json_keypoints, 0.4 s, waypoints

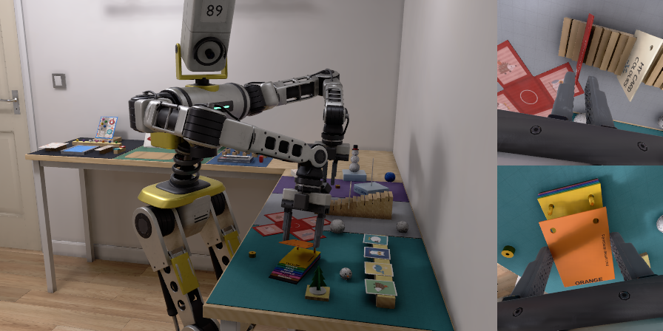R 475 -105 61, 6 -27 -96, 98 20 0, 69. L 348 245 114, -4 -2 -100, 89 45 -4, 14. Base. Camera 1053 -1014 512, -62 75 -24, 77 63 0
{"right": {"points": [468.1, -72.7, 176.2, 431.3, -114.5, 61.0, 518.6, -96.4, 61.0]}, "left": {"points": [352.5, 248.0, 233.7, 363.3, 253.1, 113.1, 333.0, 237.8, 114.5]}, "base": [0.0, 0.0, 0.000]}

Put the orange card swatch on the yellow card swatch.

{"right": {"points": [465.9, -62.0, 172.5, 433.2, -103.0, 57.2, 512.6, -86.6, 57.3]}, "left": {"points": [353.9, 248.5, 230.9, 363.2, 253.0, 110.2, 333.0, 237.6, 112.0]}, "base": [-0.6, 0.1, 0.000]}
